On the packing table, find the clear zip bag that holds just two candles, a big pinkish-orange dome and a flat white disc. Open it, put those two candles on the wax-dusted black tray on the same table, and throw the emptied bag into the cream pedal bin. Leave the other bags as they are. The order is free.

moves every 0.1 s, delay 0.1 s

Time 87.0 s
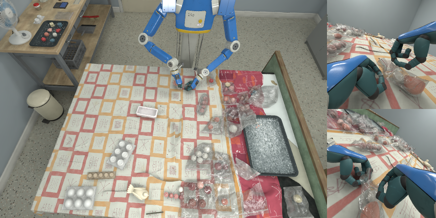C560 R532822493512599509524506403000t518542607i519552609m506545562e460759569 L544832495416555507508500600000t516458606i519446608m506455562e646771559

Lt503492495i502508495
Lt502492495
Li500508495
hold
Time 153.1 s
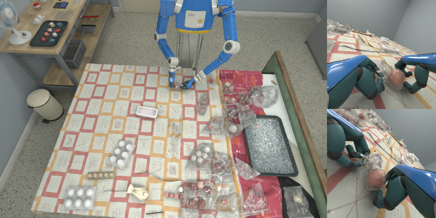C560 R516833503500600500479500402009t517530606i518563608m506543574e491780606 L535829498416550522525499597000t512456605i519447609m507455563e627740519

Rt500502500i501495500
R501499500t500503500i500495500
Rt500503500i500495500
R502498500t500504500i500495500
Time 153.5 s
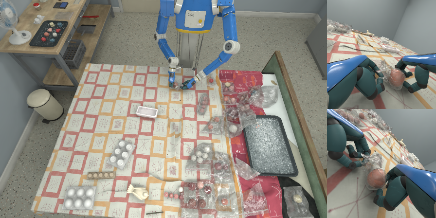C560 R516833503500600500479500402002t517533607i518556608m506543574e491781606 L535830498416550522525499597000t512456605i519447609m507455563e627740519

R502498500t500504500i501495500
Ri501494499
Rt500504499i501494498
Rt500500499i500498499
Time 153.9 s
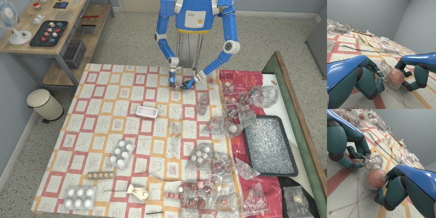C560 R517833503500600500479500402000t517535607i519552609m506543574e491781605 L535830498416550522525499597000t512456605i519447609m507455563e627740519

Rt501506496i501494495m500500498
Rt502510494i502490493m500500497
Rm500500497
Rm500500497
